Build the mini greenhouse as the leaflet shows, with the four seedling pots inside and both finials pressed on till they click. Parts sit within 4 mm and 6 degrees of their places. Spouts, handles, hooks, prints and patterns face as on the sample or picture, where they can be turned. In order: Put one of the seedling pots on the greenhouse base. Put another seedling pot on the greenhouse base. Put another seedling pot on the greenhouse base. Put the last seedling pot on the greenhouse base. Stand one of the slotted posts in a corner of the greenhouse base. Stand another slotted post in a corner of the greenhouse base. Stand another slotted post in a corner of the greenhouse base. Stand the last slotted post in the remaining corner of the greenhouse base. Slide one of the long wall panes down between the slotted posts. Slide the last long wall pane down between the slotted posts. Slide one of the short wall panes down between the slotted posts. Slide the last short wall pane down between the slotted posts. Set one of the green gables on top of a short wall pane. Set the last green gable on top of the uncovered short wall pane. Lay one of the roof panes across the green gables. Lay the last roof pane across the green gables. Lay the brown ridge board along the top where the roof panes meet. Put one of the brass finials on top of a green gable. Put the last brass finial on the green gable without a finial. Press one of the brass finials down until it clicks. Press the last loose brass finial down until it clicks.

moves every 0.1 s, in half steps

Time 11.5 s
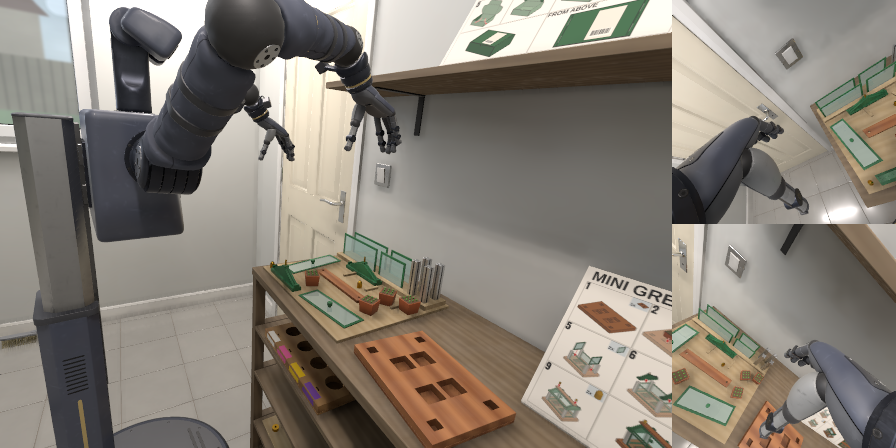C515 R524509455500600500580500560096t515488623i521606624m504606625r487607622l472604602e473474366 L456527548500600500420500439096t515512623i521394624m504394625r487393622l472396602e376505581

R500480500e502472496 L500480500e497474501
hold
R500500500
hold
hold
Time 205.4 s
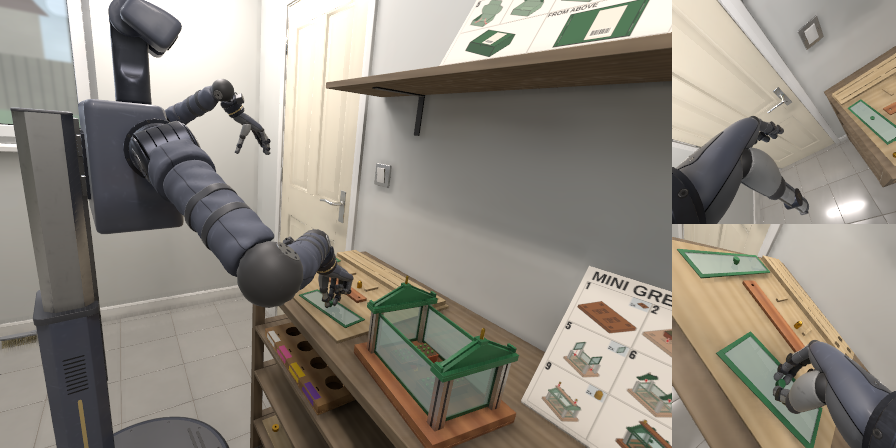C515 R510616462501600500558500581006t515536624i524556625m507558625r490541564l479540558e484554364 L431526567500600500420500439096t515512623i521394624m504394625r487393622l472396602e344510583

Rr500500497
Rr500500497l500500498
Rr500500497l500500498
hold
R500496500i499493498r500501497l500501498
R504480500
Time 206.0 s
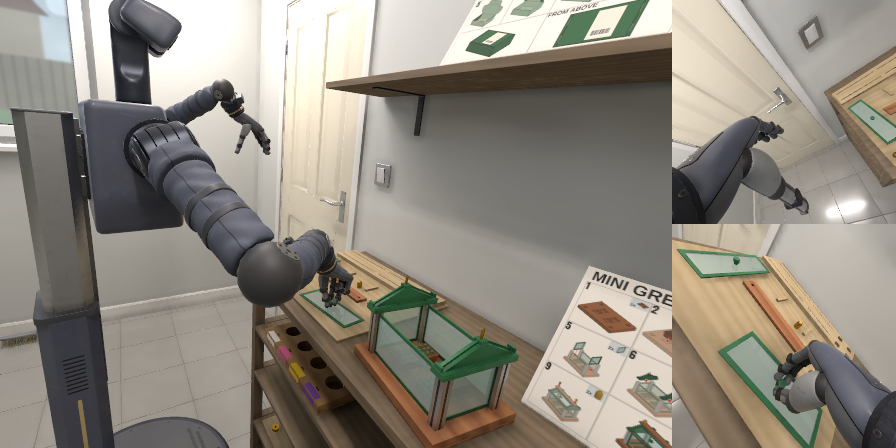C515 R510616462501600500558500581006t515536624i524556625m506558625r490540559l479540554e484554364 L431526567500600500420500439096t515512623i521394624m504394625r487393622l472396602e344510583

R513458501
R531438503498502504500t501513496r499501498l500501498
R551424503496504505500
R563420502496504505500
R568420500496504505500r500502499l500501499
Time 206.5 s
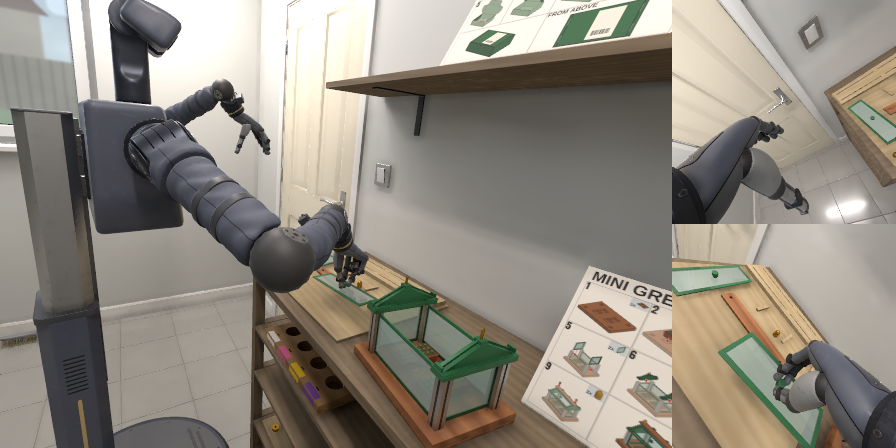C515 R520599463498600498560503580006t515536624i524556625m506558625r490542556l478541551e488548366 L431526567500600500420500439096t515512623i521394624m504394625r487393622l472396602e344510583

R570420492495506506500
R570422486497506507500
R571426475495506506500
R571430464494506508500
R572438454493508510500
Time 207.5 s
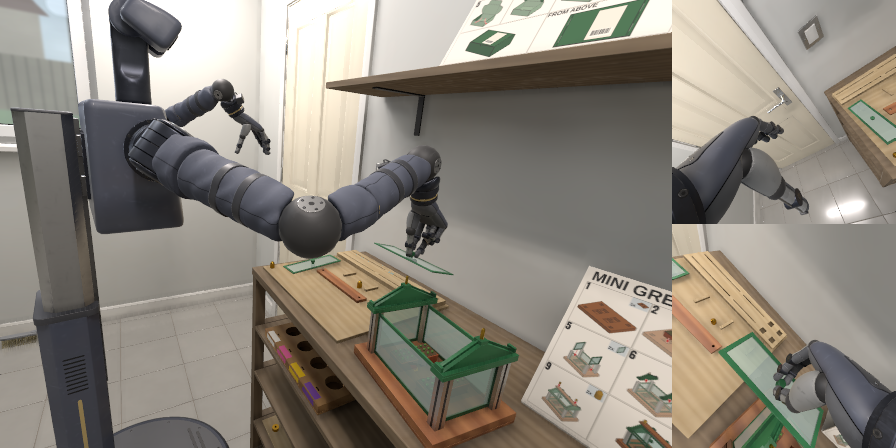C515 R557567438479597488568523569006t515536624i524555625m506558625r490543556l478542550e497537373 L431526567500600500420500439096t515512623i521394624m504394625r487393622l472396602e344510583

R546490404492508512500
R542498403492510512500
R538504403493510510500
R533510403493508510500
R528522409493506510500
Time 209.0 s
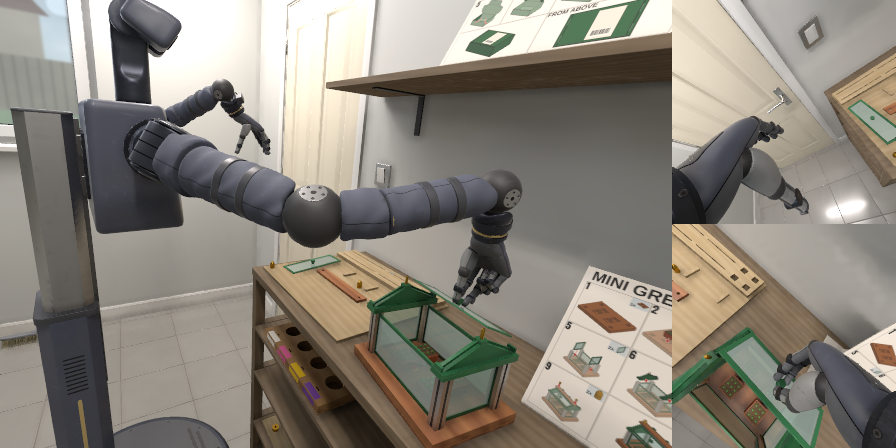C515 R571576399462591484570540559005t515536624i524555625m506558625r490543556l478542550e498534373 L431526567500600500420500439096t515512623i521394624m504394625r487393622l472396602e344510583

R497510501505498504500
R497508501
hold
R500500500
hold
hold
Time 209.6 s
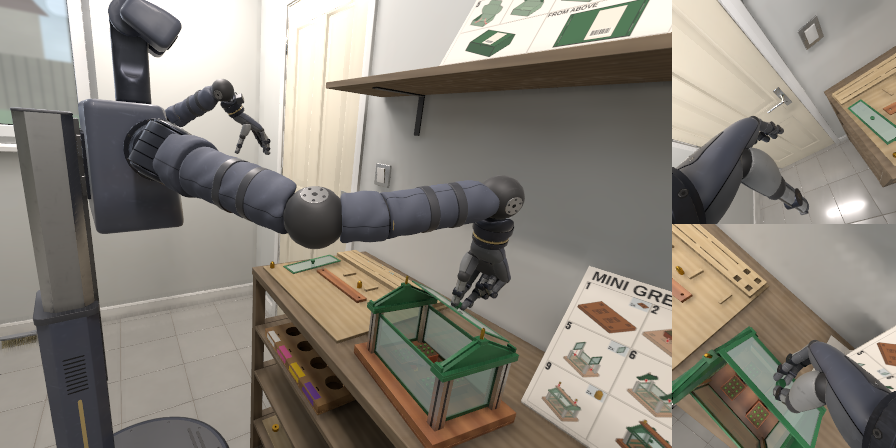C515 R570577399461591485569540560005t515536624i524555625m506558625r490543556l478542550e498534374 L431526567500600500420500439096t515512623i521394624m504394625r487393622l472396602e344510583

R500506500
R500512500
R500514500t500512496i498492497
R500512500
R500510500
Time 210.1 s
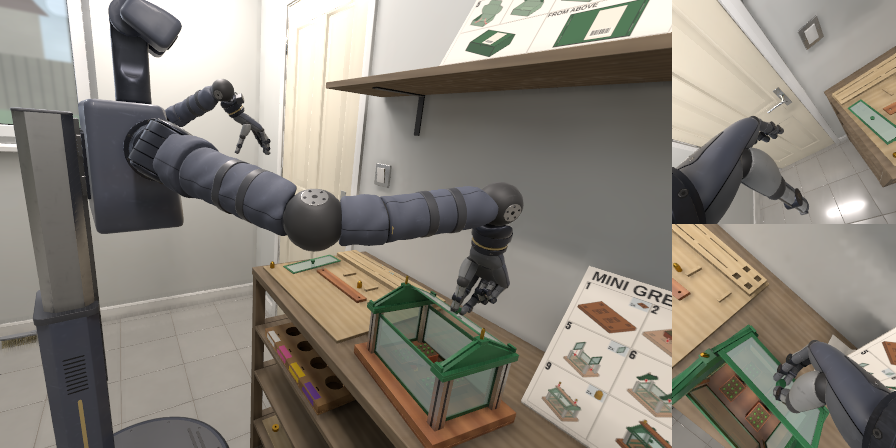C515 R571580399461591485569540560005t515536624i524555625m506558625r490543556l478542550e498535374 L431526567500600500420500439096t515512623i521394624m504394625r487393622l472396602e344510583

R502510501
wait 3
Rt501510497i499495498m500496499
Rt500503499i500498499m500499499
Rt500499500i500501500m500501500
Rt500498500i500502500m500502500
Rt500497500i500504500m500503500
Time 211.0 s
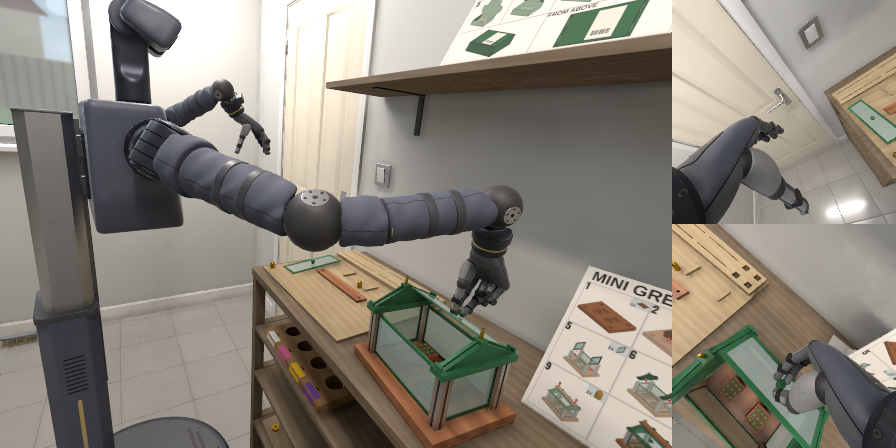C515 R571581399461591485569540560008t515534624i524556625m505559625r490543556l478542550e498536374 L431526567500600500420500439096t515512623i521394624m504394625r487393622l472396602e344510583

Rt500496500i500504500m500505500
Rt500491500i500511500m500509500r500498504l500498504
Rt500490500i499509500m500506500l500499503
Rt500490500r500498507l501498506
Rt500493500l501499502
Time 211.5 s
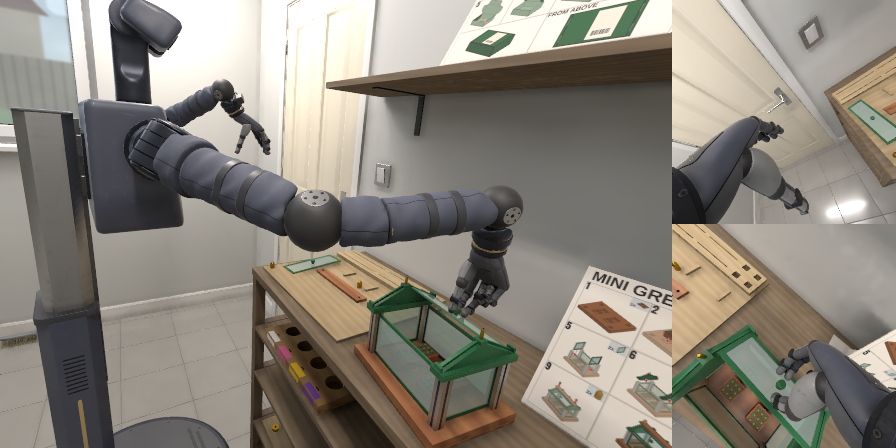C515 R571581399461591485569540560027t515525624i524567625m506567625r490541560l478540554e498536374 L431526567500600500420500439096t515512623i521394624m504394625r487393622l472396602e344510583

R500498500l501498503
R507482503m501500501r500500502l501499503
R513464510t500502501r500500502
R510452526501494498500t500504500r500500502
R501452547502488496500t500504500l500500501
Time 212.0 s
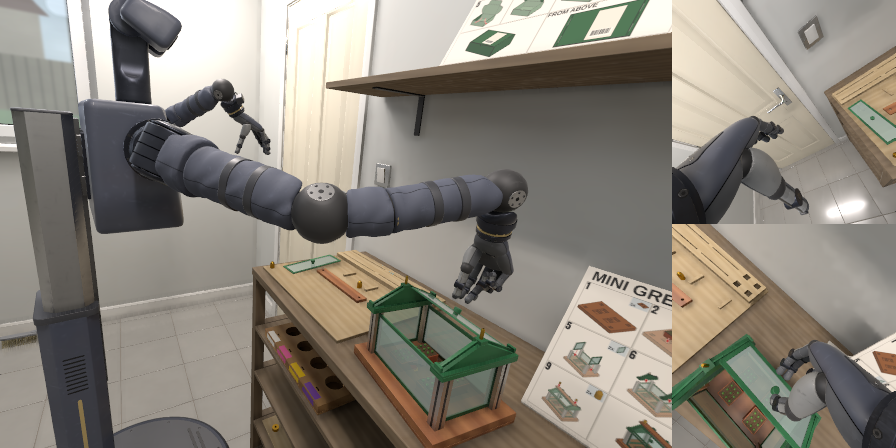C515 R573573403462591484567539563028t515524624i523568625m506567626r490541565l479539559e500534378 L431526567500600500420500439096t515512623i521394624m504394625r487393622l472396602e344510583

R482466569502480495500t500503500r500499501
R463484586503474493500
R450504591503472493500
R445516592503472493500
R443522591505472494500e493518492
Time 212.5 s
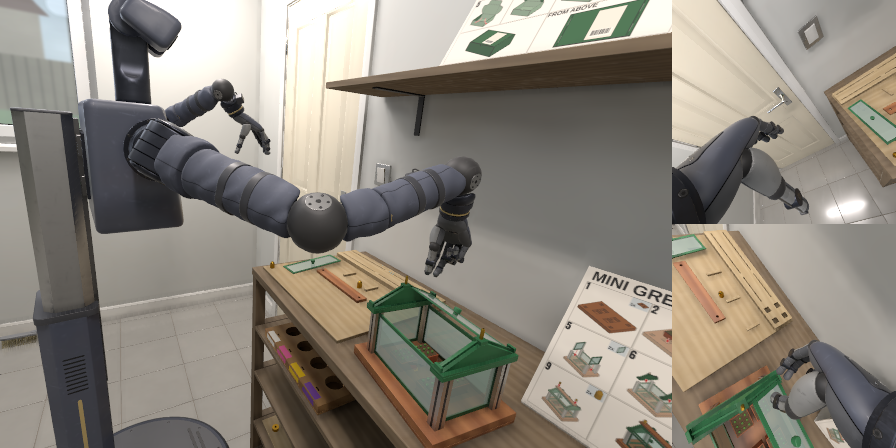C515 R562573427474594479552533579026t515526624i523568625m507567626r490540566l479539559e499537377 L431526567500600500420500439096t515512623i521394624m504394625r487393622l472396602e344510583

R442524590507470494500
R442524588507470494500
R442524590507472494500
R442526588507472494500
R442526588507470494500
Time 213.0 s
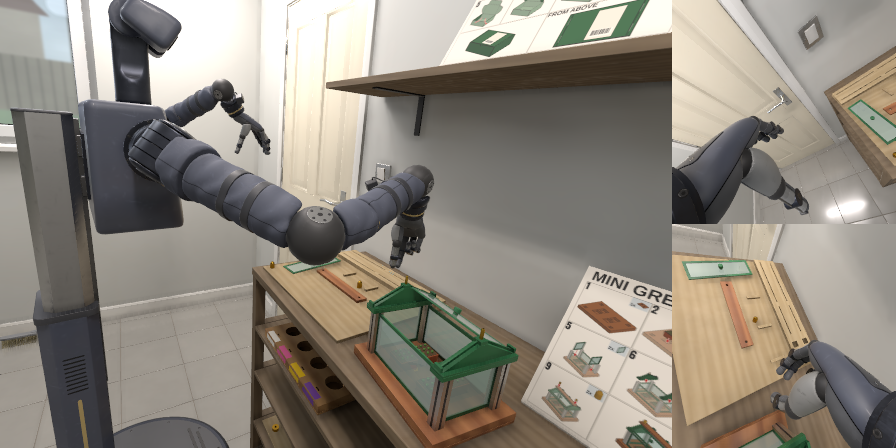C515 R548579449484596478532526591026t515526624i523568625m507567626r490540566l479539559e499543380 L431526567500600500420500439096t515512623i521394624m504394625r487393622l472396602e344510583

R442524588507470494500
R444524589507472494500
R442524588509472495500
R442524588509472495500
R443524586508472497500
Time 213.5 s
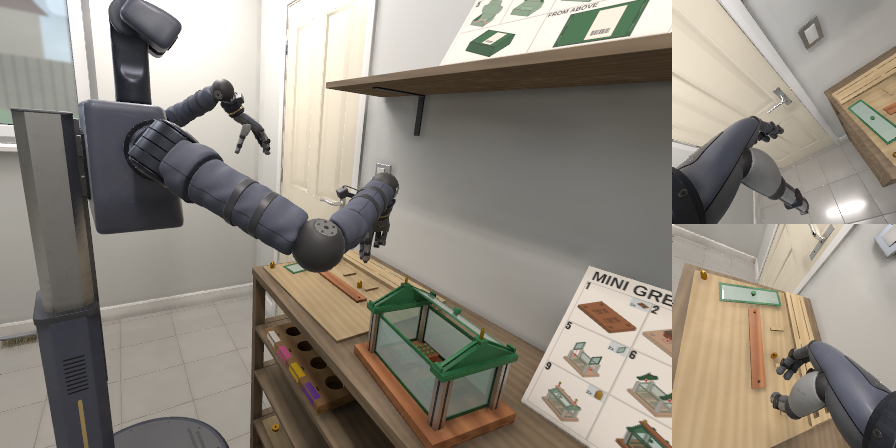C515 R531586476496598482504518598026t515526624i523568625m507567626r490540566l479539559e500551391 L431526567500600500420500439096t515512623i521394624m504394625r487393622l472396602e344510583

R445524587508470497500e504520554
R445524587509470495500
R445524587508472497500
R443526586510472498500
R443524586510470498500
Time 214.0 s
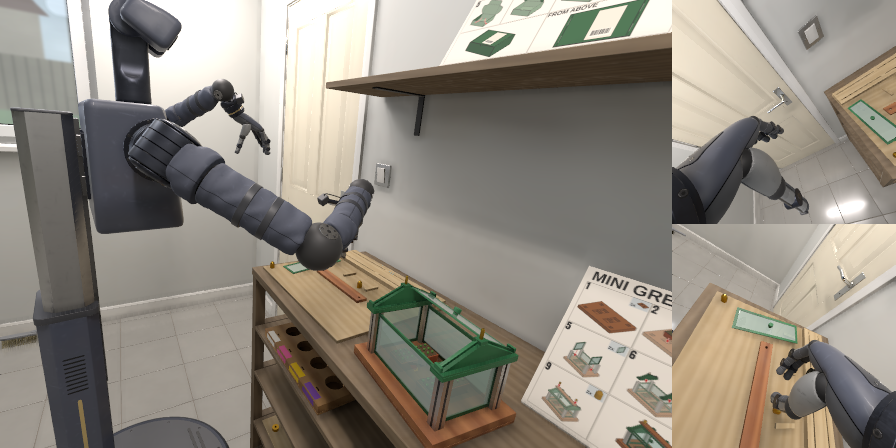C515 R515593501503599490477510597026t515526624i523568625m507567626r490540566l479539559e500558407 L431526567500600500420500439096t515512623i521394624m504394625r487393622l472396602e344510583

R443524586509470500500
R445524587509472500500
R445524587510472498500
R443524586509472500500
R447524583509472500500
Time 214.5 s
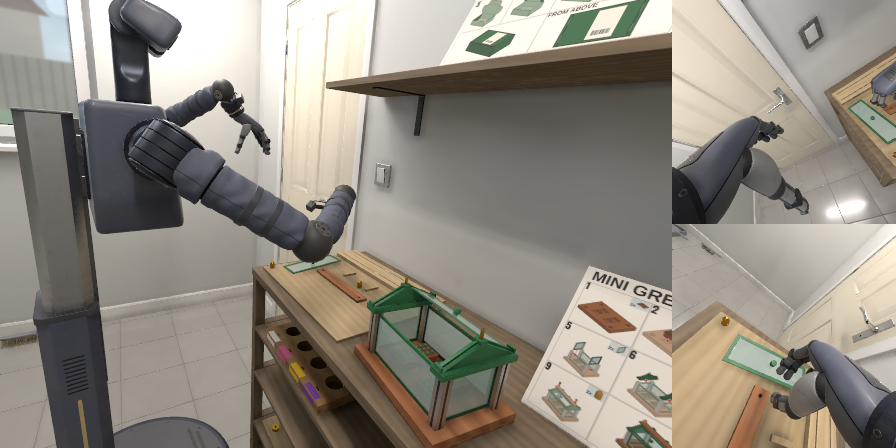C515 R501600523505600498453504588026t515526624i523568625m507567626r490540566l479539559e495562428 L431526567500600500420500439096t515512623i521394624m504394625r487393622l472396602e344510583

R453526575509474500500
R465528552506482501500
R479526532504490500500
R492516514
hold
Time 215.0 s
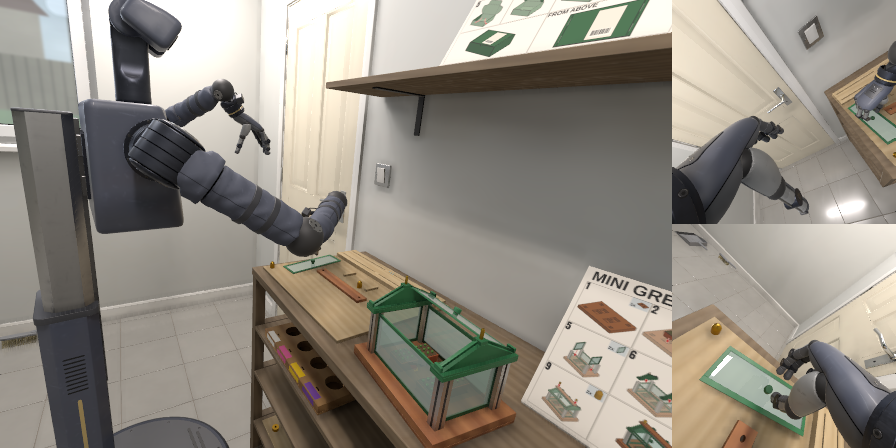C515 R493606536505600503440500580026t515526624i523568625m507567626r490540566l479539559e490564441 L431526567500600500420500439096t515512623i521394624m504394625r487393622l472396602e344510583

hold
hold
R499518497499500502500
R500536496
R501542498
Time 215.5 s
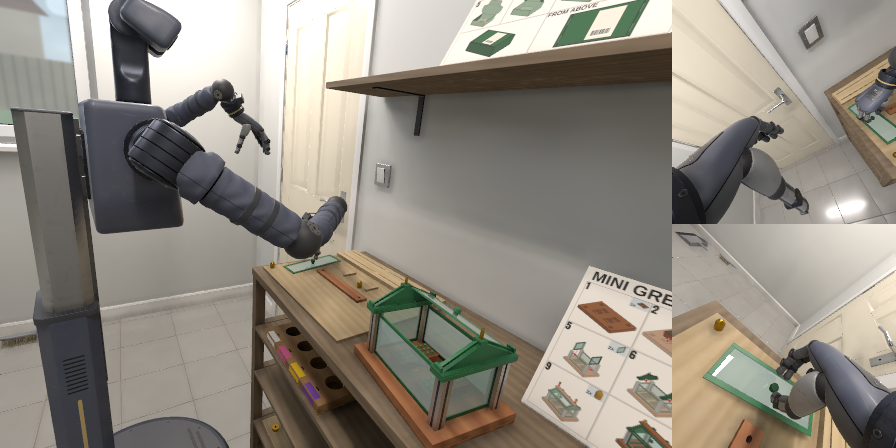C515 R493611536504600503441500580026t515526624i523568625m507567626r490540566l479539559e489566441 L431526567500600500420500439096t515512623i521394624m504394625r487393622l472396602e344510583

R503536499
R501520498
R500506500
hold
hold
Rt500504500i500497500m500495500
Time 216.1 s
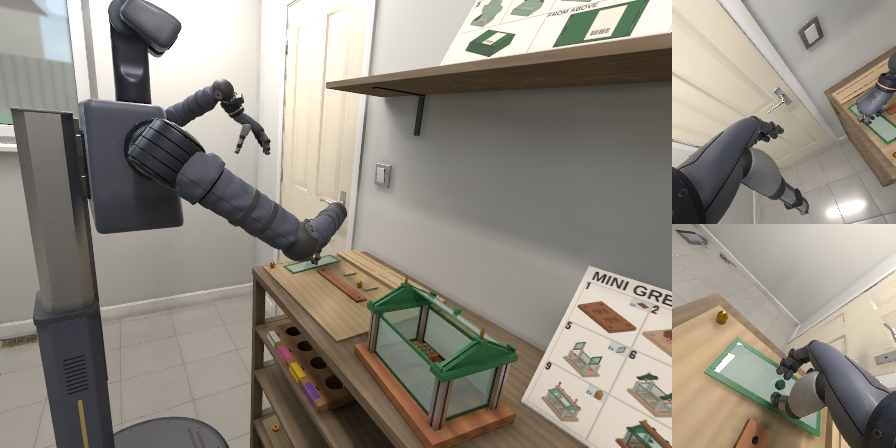C515 R493615536504600503441500580026t515526624i523568625m507567626r490540566l479539559e488567441 L431526567500600500420500439096t515512623i521394624m504394625r487393622l472396602e344510583

Rt500505500i500496500m500494500
Ri500496500m500494500
Rt500504500i500496500m500494499
Rt500504500i500496500m500494500
Rt500504500i500496500m500494500
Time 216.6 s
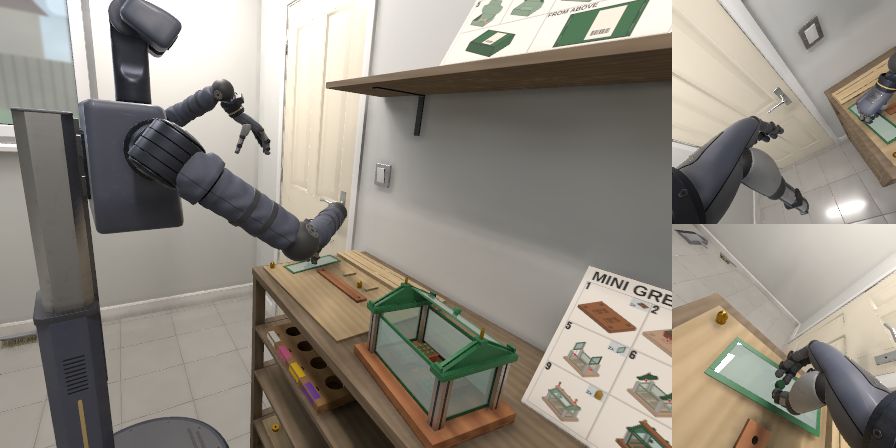C515 R493615536504600503441500580012t515533624i523561625m507558626r490540566l479539559e488567441 L431526567500600500420500439096t515512623i521394624m504394625r487393622l472396602e344510583

Rt500504500i500495500m500495500
Rt500499500i500495500m500500499
Ri500495500
Ri500495500
Ri500495500
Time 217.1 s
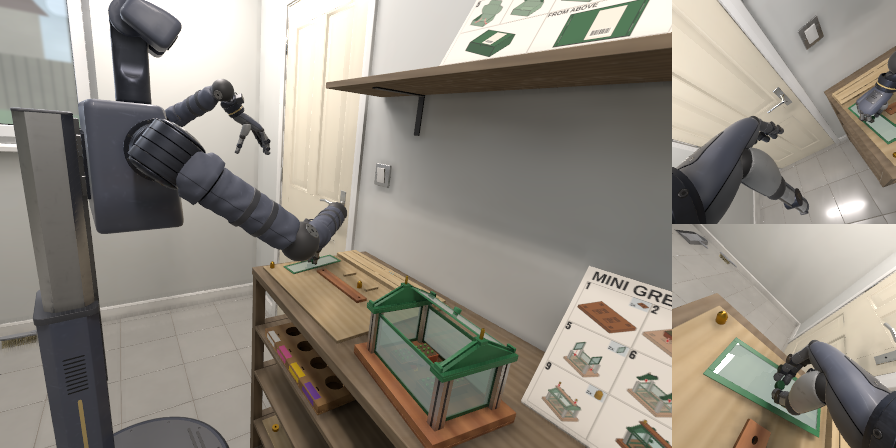C515 R493615536504600503441500580010t515531625i524555626m507558625r490540566l479539559e488567441 L431526567500600500420500439096t515512623i521394624m504394625r487393622l472396602e344510583

Rt500507498i500499499m500497499
Rt501512497i499498498m499496498r500500497l500501498
Rt501510498i499499499m499497499l501500497
Ri499497499m499496499r500500497
Rt501509497i499495498m500495498r500500497l501501497
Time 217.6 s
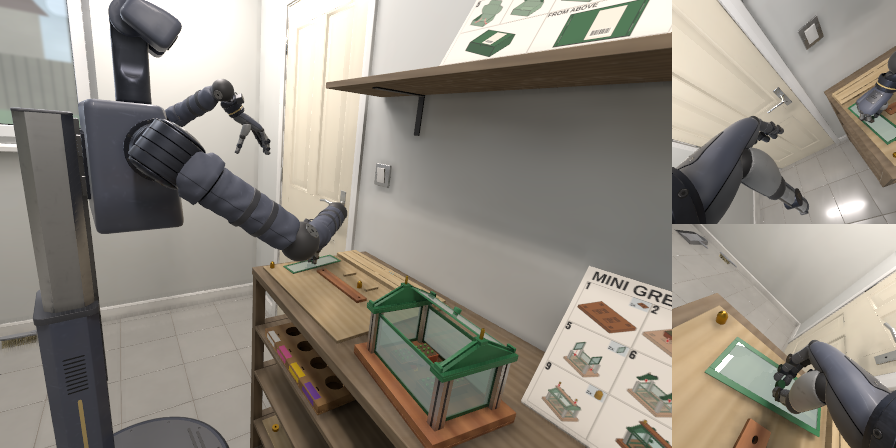C515 R494615536504600503441500580007t515534624i524556626m506557625r490540563l479539556e488567441 L431526567500600500420500439096t515512623i521394624m504394625r487393622l472396602e344510583

Rr500500497l501501498
Rt501510497i499494498m500494498l500500498
Rr500500497l500500498
R498498499t500510497m500495498l500500498
R499484493500502500500
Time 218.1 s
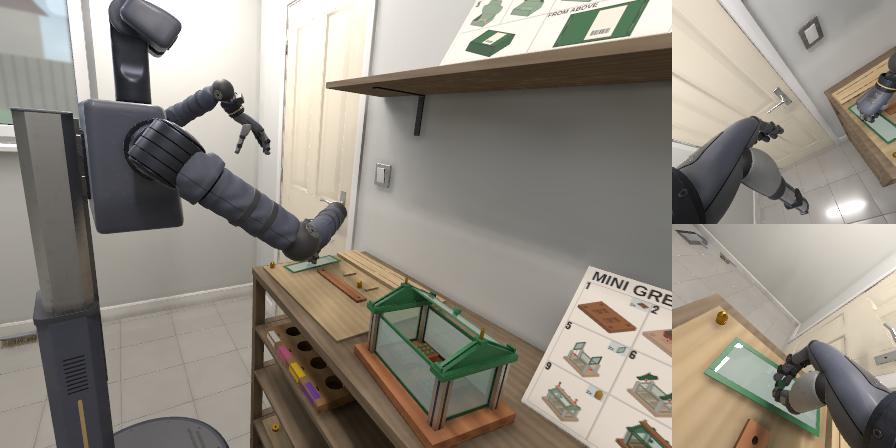C515 R493615535504600503441500581007t515534624i524555625m506556625r490540559l479540553e488567441 L431526567500600500420500439096t515512623i521394624m504394625r487393622l472396602e344510583

R502470481502504501500i499495498r500501498l500501498
R505460456504514502500e524500438
R505458426505522504500
R507456407505528504500t501511497m499494497r499501499l500501499
R507458398506532505500t501513496
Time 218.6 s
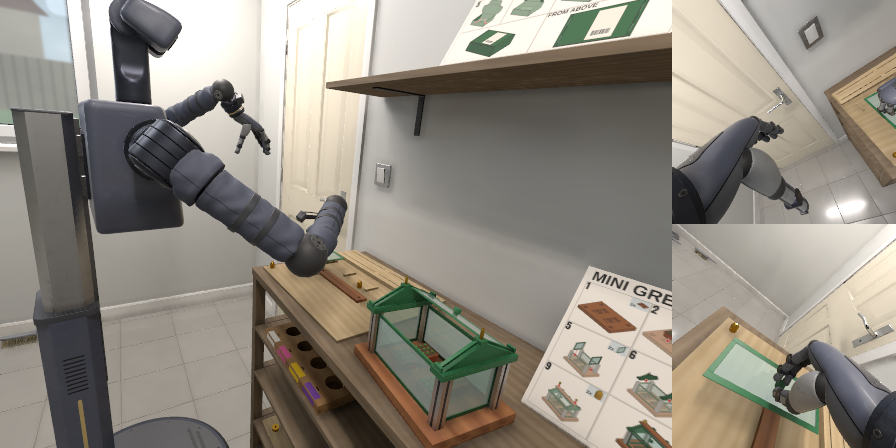C515 R495603518502600507457495590006t515534624i524554625m506556625r490541557l478541551e493568421 L431526567500600500420500439096t515512623i521394624m504394625r487393622l472396602e344510583

R507460398506532505500t502514496i498494498m499493497r499502499
R506460400506530505500t502515496l500501500
R506458400506530505500
R504460399505532502500t501514496i499492497
R507460398505532502500m500492496
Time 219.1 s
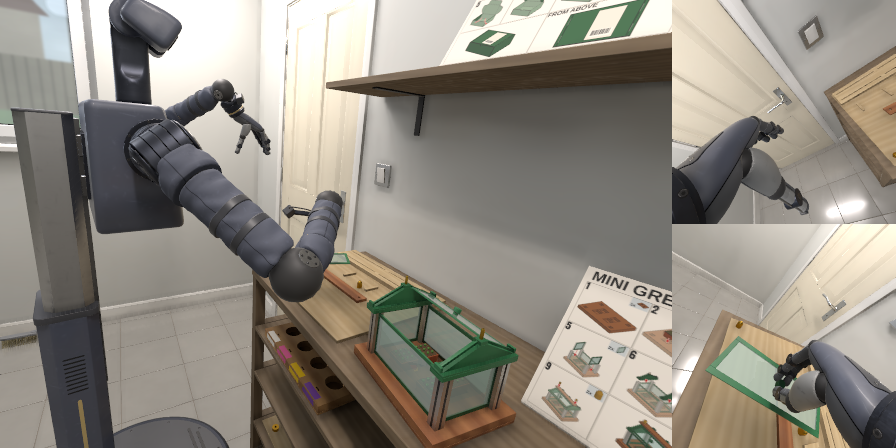C515 R496593493502599512484488598006t515535624i524555625m505556625r490543556l478542551e491564387 L431526567500600500420500439096t515512623i521394624m504394625r487393622l472396602e344510583

R507460398507532503500
R507460398508532501500
R508462400506532501500
R509468412506528501500
R512474426506524501500
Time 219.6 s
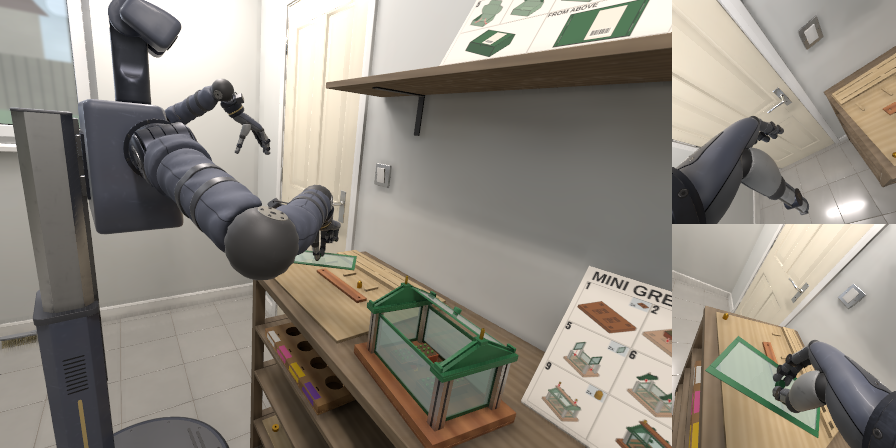C515 R499582464506598519515480597005t515535625i524554625m506556625r490543556l478542551e482539355 L431526567500600500420500439096t515512623i521394624m504394625r487393622l472396602e344510583

R514478431504522500500
R517476429504524500500e469306477
R519474421504526500500t500509497i498496498m500494497e449340486
R524472410507530499500
R529472401508534497500
